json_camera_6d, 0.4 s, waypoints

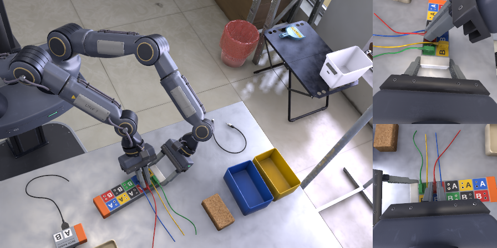R -135 193 1290, 21 87 44, -80 42 -43, 9. L -97 172 1349, -69 68 24, -58 -72 38, 70. Camera 1236, 15 -56 -82
{"right": {"position": [-0.135, 0.193, 1.290], "rotation": [0.560, 0.262, -0.786, -0.800, 0.415, -0.432], "gripper": 0.009}, "left": {"position": [-0.097, 0.172, 1.349], "rotation": [-0.431, -0.118, -0.894, -0.583, -0.720, 0.376], "gripper": 0.070}}

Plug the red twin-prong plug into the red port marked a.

{"right": {"position": [-0.136, 0.197, 1.295], "rotation": [0.561, 0.272, -0.782, -0.802, 0.414, -0.431], "gripper": 0.000}, "left": {"position": [-0.097, 0.172, 1.349], "rotation": [-0.436, -0.117, -0.892, -0.584, -0.717, 0.379], "gripper": 0.060}}
